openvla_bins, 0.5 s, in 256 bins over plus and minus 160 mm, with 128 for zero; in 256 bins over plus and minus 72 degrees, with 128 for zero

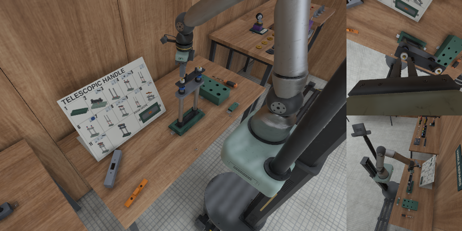R 42 -193 935, -1 68 73, 24 -71 66, 14. Base. Camera 1633, 0 -67 -74

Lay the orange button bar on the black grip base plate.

128 123 122 128 128 128 33 128 128 128
